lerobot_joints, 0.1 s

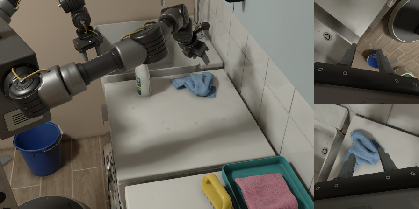R joints 105 18 -108 61 -57 0 -53, 780 -193 174, 54 9 -84, 16 -99 -1, 55. L joints 121 14 -111 125 -65 11 108, 440 105 151, 14 0 -99, -99 0 -14, 48. Torso joints 704. Base. Camera -149 -1231 995, 45 66 -61, 82 -58 -3
{"right_j1.pos": 104.8, "right_j2.pos": 17.6, "right_j3.pos": -108.5, "right_j4.pos": 60.8, "right_j5.pos": -57.3, "right_j6.pos": 0.2, "right_j7.pos": -52.9, "right_grip.pos": 50, "left_j1.pos": 121.5, "left_j2.pos": 14.3, "left_j3.pos": -111.3, "left_j4.pos": 124.5, "left_j5.pos": -64.6, "left_j6.pos": 10.6, "left_j7.pos": 108.1, "left_grip.pos": 44, "t1.pos": 703.6, "forward.pos": 0.0, "left.pos": 0.0, "turn_left.pos": 0.0}

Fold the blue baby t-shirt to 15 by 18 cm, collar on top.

{"right_j1.pos": 104.0, "right_j2.pos": 18.5, "right_j3.pos": -109.0, "right_j4.pos": 61.5, "right_j5.pos": -53.7, "right_j6.pos": 3.1, "right_j7.pos": -59.9, "right_grip.pos": 47, "left_j1.pos": 121.5, "left_j2.pos": 14.3, "left_j3.pos": -111.3, "left_j4.pos": 124.5, "left_j5.pos": -64.6, "left_j6.pos": 10.6, "left_j7.pos": 108.0, "left_grip.pos": 44, "t1.pos": 703.6, "forward.pos": 0.0, "left.pos": 0.0, "turn_left.pos": 0.0}
